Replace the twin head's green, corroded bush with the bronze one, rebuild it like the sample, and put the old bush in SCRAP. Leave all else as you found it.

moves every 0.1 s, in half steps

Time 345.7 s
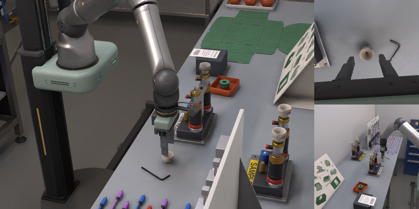C530 R502734588500600500470500405054e476621655

hold
hold
hold
R500514500e507510499
R500528500e511518494
R499542498e510524490
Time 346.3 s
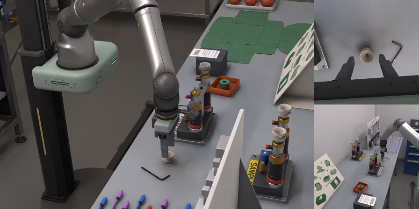C530 R502737588500600500470500405054e477623654

R499546498
R500538500
R500524500
R500512500
hold
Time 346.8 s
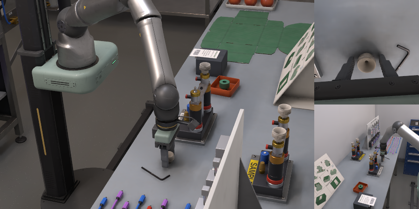C530 R502746587500600500470500405054e478628652

hold
R500498500500500500467
hold
R500500500
hold
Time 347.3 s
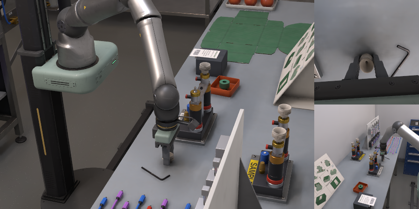C530 R502746587500600500470500405027e478628652

hold
R500500500500500500492
hold
hold
R500486500
R501466502
